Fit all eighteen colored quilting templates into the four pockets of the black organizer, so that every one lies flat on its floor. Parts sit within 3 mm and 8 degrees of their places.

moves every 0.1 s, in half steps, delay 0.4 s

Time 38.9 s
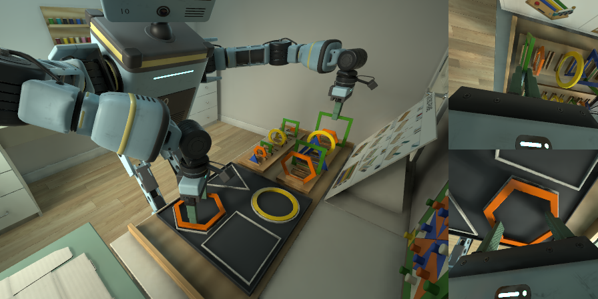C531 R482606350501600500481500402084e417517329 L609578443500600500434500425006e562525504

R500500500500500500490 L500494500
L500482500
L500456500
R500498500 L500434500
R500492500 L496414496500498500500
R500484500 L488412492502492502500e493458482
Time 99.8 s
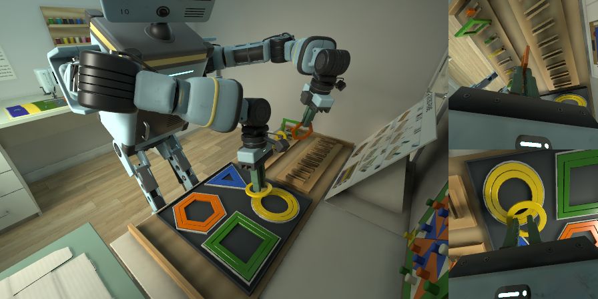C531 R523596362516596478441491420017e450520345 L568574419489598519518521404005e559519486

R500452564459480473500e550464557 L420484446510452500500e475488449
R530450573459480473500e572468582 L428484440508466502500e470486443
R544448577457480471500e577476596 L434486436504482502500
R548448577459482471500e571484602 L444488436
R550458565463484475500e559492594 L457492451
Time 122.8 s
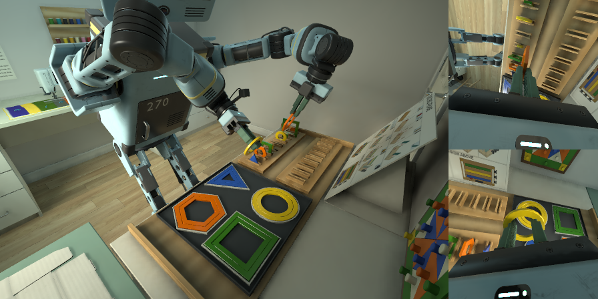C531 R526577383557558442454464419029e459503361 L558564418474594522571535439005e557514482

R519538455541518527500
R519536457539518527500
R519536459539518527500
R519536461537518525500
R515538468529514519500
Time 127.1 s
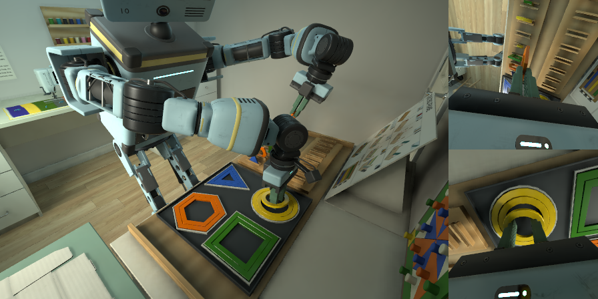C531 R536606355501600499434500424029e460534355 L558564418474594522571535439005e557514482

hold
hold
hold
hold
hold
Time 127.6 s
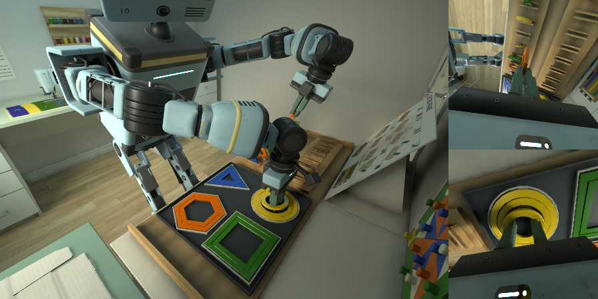C531 R536607355501600499434500424029e461535355 L558564418474594522571535439005e557514482

hold
R500500500500500500495
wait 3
R500500500500500500495
hold
R500500498500500500496
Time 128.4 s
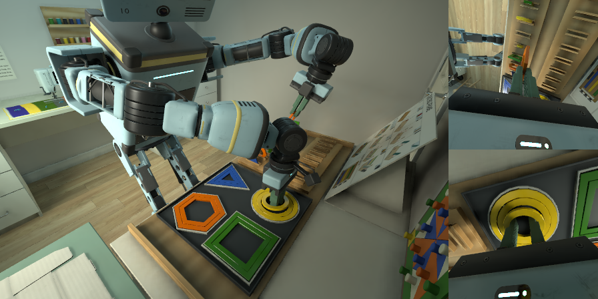C531 R536607355501600499434500424023e461535355 L558564418474594522571535439005e557514482

hold
R500500500
hold
hold
R494498504
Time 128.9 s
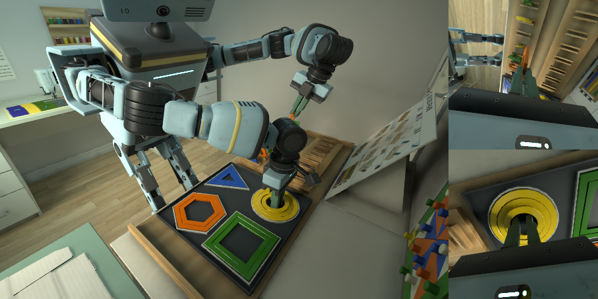C531 R536607355501600499435500424014e461535355 L558564418474594522571535439005e557514482

R490498510
R488498510
R488500510
R492500508
R496500506
R498500504
R498500504
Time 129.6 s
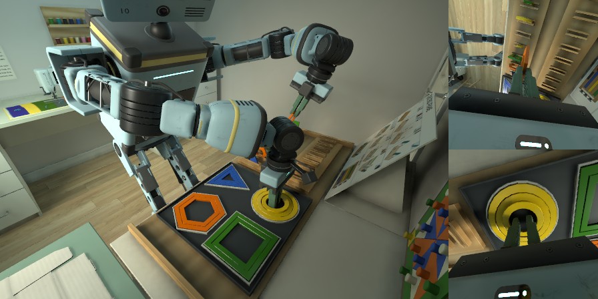C531 R534607357501600499434500424014e459535353 L558564418474594522571535439005e557514482

hold
hold
hold
R502500498
R504498496
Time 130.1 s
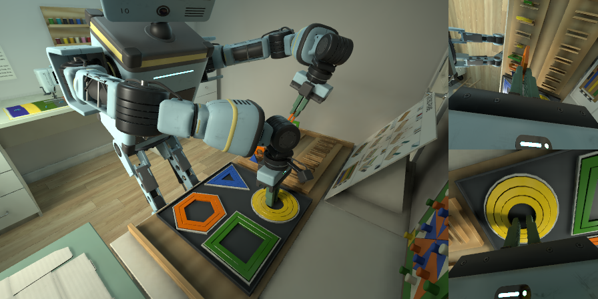C531 R533607358501600499434500424014e458534352 L558564418474594522571535439005e557514482

R504492496
R502484498
R498480500
R492482502496498498500
R478476509488496494500e475460477
R461466519480492487500
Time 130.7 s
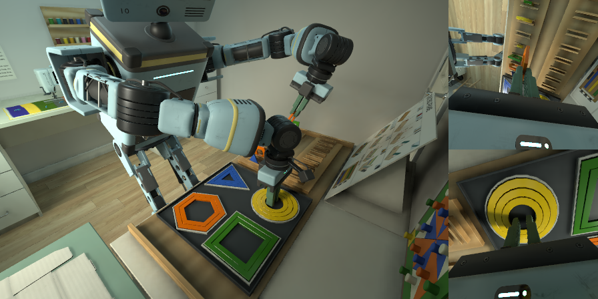C531 R534606358501600499435500424014e458534352 L558564418474594522571535439005e557514482

R447464525474488483500
R439468528473486479500
R435466532469486477500 L498500496
R429462536465484477500 L490502490
R431458542461482475500 L479502481
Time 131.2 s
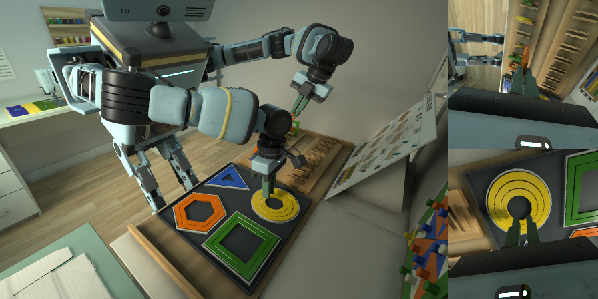C531 R529600360507599490437497422014e453525348 L558564418473594522571535439005e557514482

R449456549461482475500 L465502467
R478452557459482473507e535456543 L453504455
R514452564459482473500e562464568 L446506446
R538450573457480473500e576474584 L444506444
R548450577457480473500e579484600 L442506444
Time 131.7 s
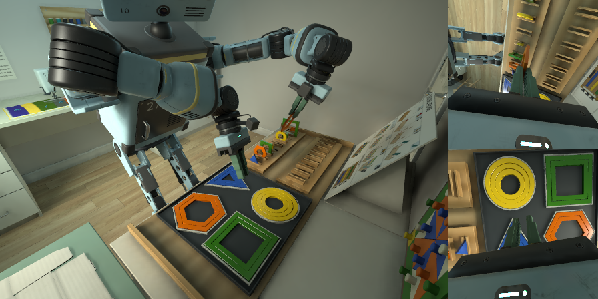C531 R512589369531588463446484417014e443510343 L556564416473594522571535439005e557514480

R552452574459482471500e569484600 L444504444
R552462558465484475500e553492590 L445504448
R547472539473488481500e536502563 L453504455
R536486515484492490500e517510525 L469504469
R522498501494496496500e506514500 L483502481
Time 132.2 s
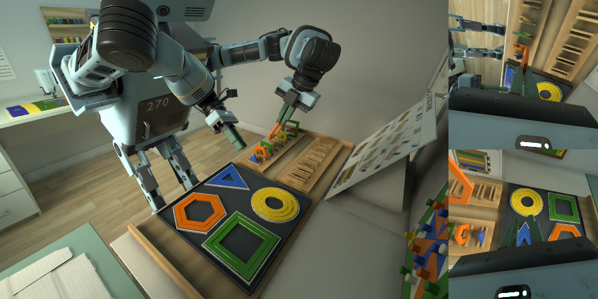C531 R516576387559556442454463419021e458501361 L541565402474594523571535439005e552515467

R510502496 L492500492
hold
hold
hold
R506504494
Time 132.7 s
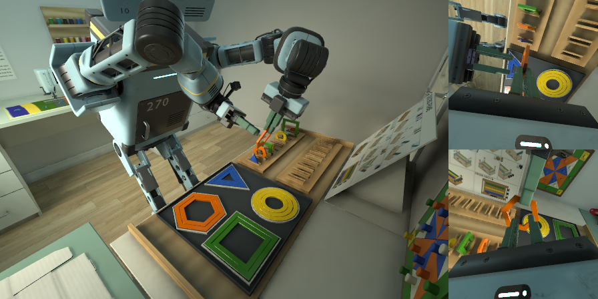C531 R526569396571534438455453424021e467502375 L531566392474594522571535439005e546515457

R512508488
R518510485
R520510485
R516508488
R510504492500500502516
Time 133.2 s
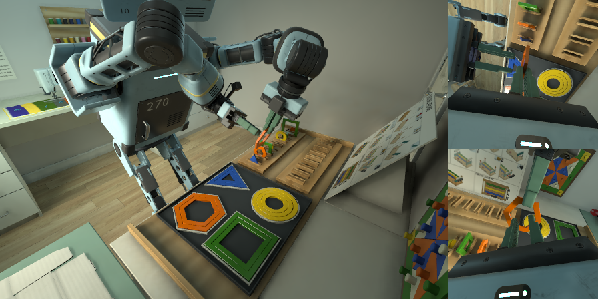C531 R527570395571534438455453424021e467503374 L530566392474594522571535439005e546515457

R504502496
R500502498
hold
hold
hold
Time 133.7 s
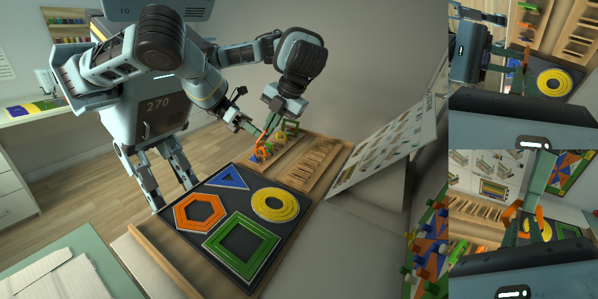C531 R531572392571534438456453424025e467504373 L531566392474594522571535439005e546515457

hold
hold
L500500500500500498515
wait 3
R498502500 L502496500
R494508498502500502500 L506488500
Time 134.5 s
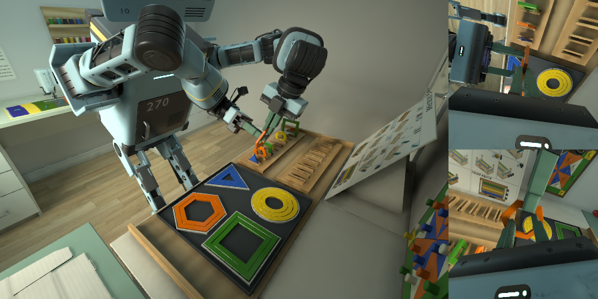C531 R531572391571534438456453424033e467504373 L530566392474594522572534439014e546515457

R480518487508500508500 L512482506498508500500
R465528473515500518500 L521484523496518500500
R449534459523500527500e454488435 L533496545492532500500e525490545
R437538448529500535500e434484420 L544512567490544500500e538496567
R430540442533500539500e420488414 L548522581488550500500e542504583
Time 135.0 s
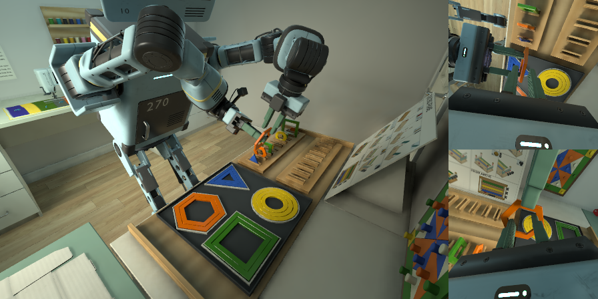C531 R530574391570536438456453423033e467505372 L531565392475594522571534438020e546515457

R428540442535500539500e412492417 L550526585488552500500
R428538442535500539500 L550524585486554500500
R426536444533500539500 L548526585486554500500
R426534444533500539500 L548526587488554498500
R428534444533500539500 L548526585488554498500
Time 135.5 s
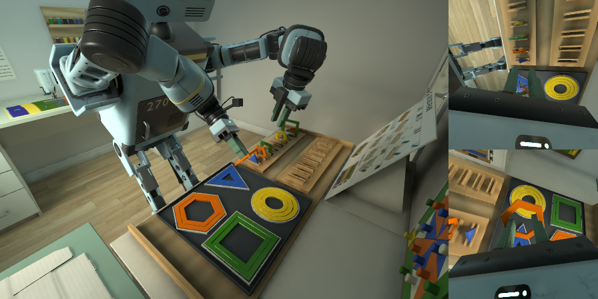C531 R515584378555568452469463412033e453503354 L542566408483596521544527414020e553514471

R428534444533500539500e421536454 L550526585488554500500e511516602
R430532446533500539500e429542460 L550526583488554500500e503516602
R435534452529500535500 L548526583488554500500e497518604
R449536463521500527500 L546526585486554500500
R467532477513500518500 L546526583488552498500
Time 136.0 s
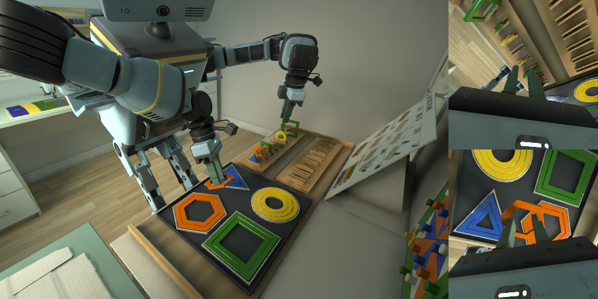C531 R495593362526594478479484404033e428504337 L555573431494599515496514401020e561519498

R486524490 L544524579488550498500
R496514496502500504500 L536520563490542500500
L525512545494528500500
R500502500 L513506522498516500500
L504502508
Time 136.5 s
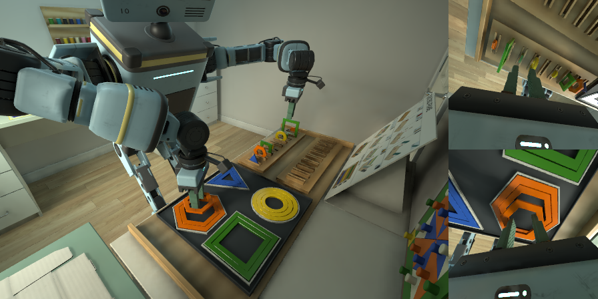C531 R482602353502600499481500402033e416513329 L568580453500600504449503414020e559524526

hold
hold
hold
R504506492 L502510500
R508510486 L502520502
R506510490 L500526502500500498500
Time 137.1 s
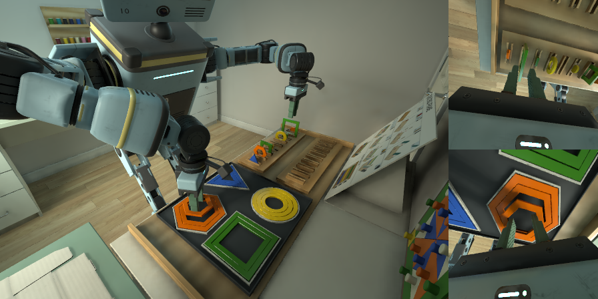C531 R481604352501600500481500402033e416514329 L572583462500600500434500425020e555528537

R504506498 L500528500
R500508500 L500526500
R500510500 L500520500500500500480
R500508500 L500510500
R500504500
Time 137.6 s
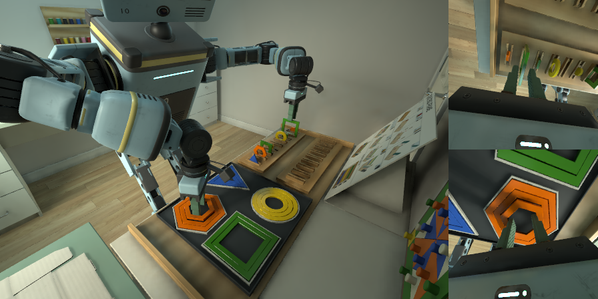C531 R482605350501600500481500402033e417516329 L572587462501600500434500425020e555529538

R498502500
R498502500
R500502500
hold
hold
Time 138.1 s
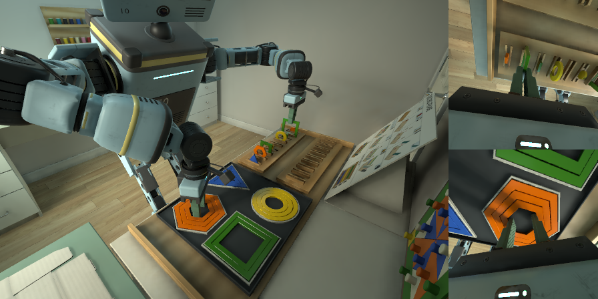C531 R482607350501600499481500402033e418517329 L572591462501600500434500425005e555530537

R500500500500500500490 L500494500
R500500500500500500490 L500484500
L498464496500496500500e500482500
R500498500 L494448490502492500500
R500492500 L487446472506478500500
R500484500 L477456453510462502500
R502482500500500498500 L468468435512448502500
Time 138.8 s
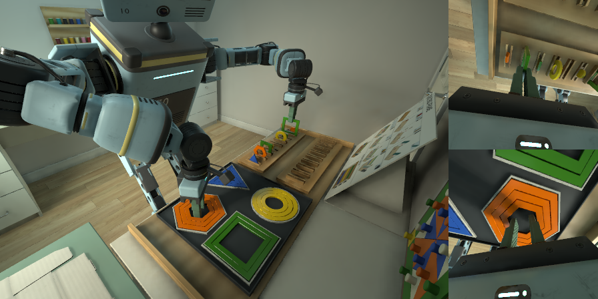C531 R482607350501600500481500402023e418517329 L572588462501600500434500424005e555530538

R506482504498502496497 L460480423514438500500e523476405
R517474521492506486500 L456486419516434500500e519478395
R533464537489510476500 L456486419516432502500e511480394
R546458553485514466500 L456486419516432502500e503484396
R556456564479516457500 L458486419516432500500e495480396
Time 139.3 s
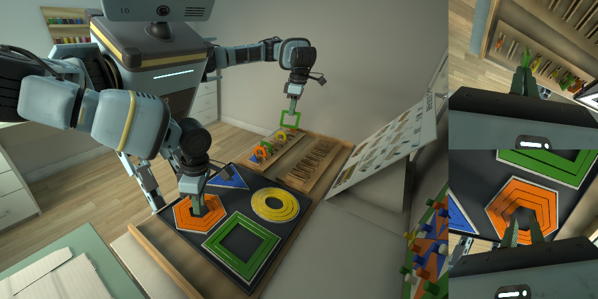C531 R483604351502600499481500402022e417515329 L567576450499600507462506408005e559524526

R560456570477518455500 L456488417516432500500
R562452568479520453500e565482530 L456484417516432502500
R560452568479520453500e579488538 L456486417516434502500
R560452570479520453500e591498547 L454488417514438500500
R560452568479520453500e598504559 L450488419512450500500
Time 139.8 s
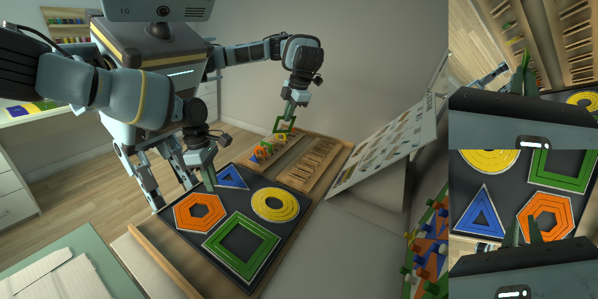C531 R494594363529594483468493405020e421509332 L555573428489597520524522405005e561518498

R558450568477518453500e602502573 L446486420508464500500
R558448568477518453500e602508585 L442486424504480500500
R556448568479518453500e595512595 L444488430
R554458554481516457500e579506596 L455494449
R549470535485514468500e557486592 L473496469
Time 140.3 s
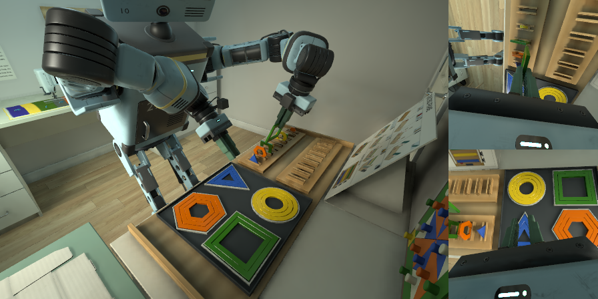C531 R510581382559569458448492415020e443507343 L542569406475594523568534435005e555516473

R540486515491508480500e532488559 L488498486
R526496501494504490500e513496524
R512502494
hold
hold
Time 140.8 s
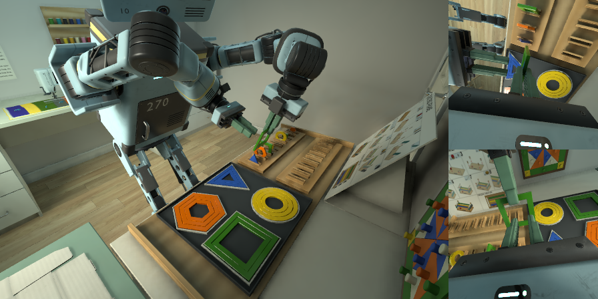C531 R524570396571536439435500424020e465507368 L531567392474594523571534439005e546516458

hold
R506504494
R514508486
R519510483
R519510483
R516506486
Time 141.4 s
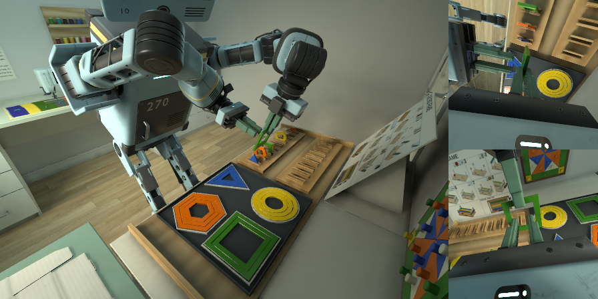C531 R527570396571533438434500425020e467507371 L531567392474594523571534439005e546515457

R510502492502500500517
R504502496
R500502498500500500500
hold
R500502500
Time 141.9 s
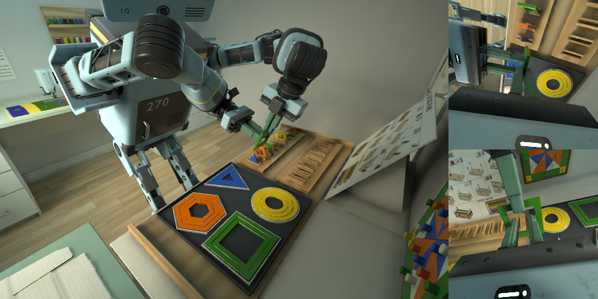C531 R531572392571533438434500425020e466508369 L531567392474594523571534439005e546515457

hold
hold
L500498500500500500515
hold
hold
hold
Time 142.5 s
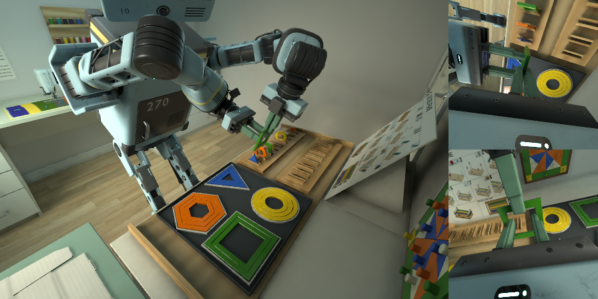C531 R532572391571534438434501425033e466509369 L531567392474594522571534439005e546516457

R498502498 L500496500
R492508494502500502500 L504488498500502500500
R481518477508500508500 L510486504498512500500
R465528453515500518500e462494445 L518492517494526500500
R452534433523500527500e438484424 L523504533488544500500
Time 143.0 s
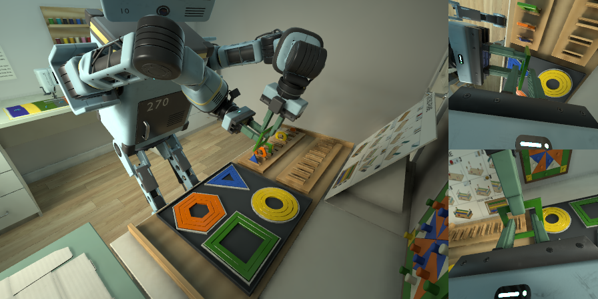C531 R532572391571534438434501425033e466509369 L531567392474594522571534439020e546515457

R444534420527500531500e418486412 L527522547484560500500
R440532416527500533500e405488409 L528534555484568498500
R438532416529500533500e398490419 L526538555484570498500
R442532414529500533500e400492433 L517540548482570497500
R450534413531500535500e407494447 L505542542482570499500
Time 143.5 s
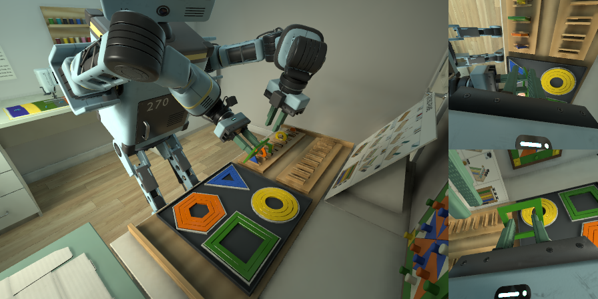C531 R523579380564552444434501425033e459507358 L535566397480596522554529421020e548514461

R467536411531500539500 L491546534484570500500
R487538410533500541500 L481548525484572498500
R502536414535500541500 L475548519484568498500
R508532418535500539500 L476542515486560500500
R510532426533498537500 L478536513488552500500
